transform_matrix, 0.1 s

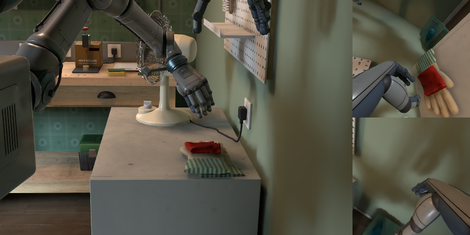R 504 145 425, 0 0 -100, 97 25 0, 93, tips 15 -10 122, 21 103 119, 4 105 123, -13 105 119, -28 101 98. L 370 638 134, 34 22 -92, -56 83 -1, 34, tips 15 -23 122, 21 -72 123, 4 -72 123, -12 -72 120, -27 -74 108. Camera 592 -723 501, -20 94 -27, 98 21 2
right matrix: -0.251 0.968 0.001 0.504 0.968 0.251 0.001 0.145 0.001 0.001 -1.000 0.425; gripper: 0.093; thumb: 0.015 -0.010 0.122; index: 0.021 0.103 0.119; middle: 0.004 0.105 0.123; ring: -0.013 0.105 0.119; little: -0.028 0.101 0.098
left matrix: -0.753 -0.565 0.338 0.370 -0.521 0.825 0.218 0.638 -0.402 -0.013 -0.916 0.134; gripper: 0.034; thumb: 0.015 -0.023 0.122; index: 0.021 -0.072 0.123; middle: 0.004 -0.072 0.123; ring: -0.012 -0.072 0.120; little: -0.027 -0.074 0.108

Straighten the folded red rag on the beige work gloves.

done
